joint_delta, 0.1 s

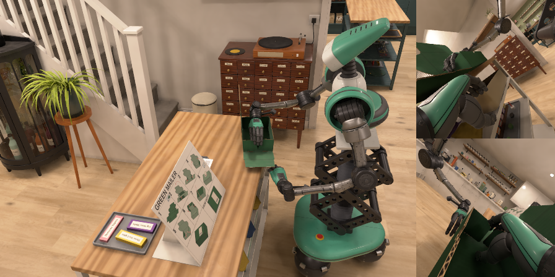R joints 44 20 -43 84 102 -70 -73, 449 71 837, -11 53 -84, -18 82 55, 62, tips 15 13 126, 21 90 126, 4 91 125, -12 90 122, -28 103 103. L joints -17 19 11 100 103 -73 -102, 340 178 701, 29 -59 -75, -26 71 -65, 56, tips 15 -11 124, 21 -83 126, 4 -83 126, -13 -83 122, -28 -84 110. Torso joints 221. Base. Camera 248 1603 1884, 25 -80 -55, -96 -26 -6

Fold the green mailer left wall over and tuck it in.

R496497501495503500494490t501506499i500493500m500495500r500495500l500502499 L500500500500500500500499t500500500i500500500m500500500r500501500 B500500500
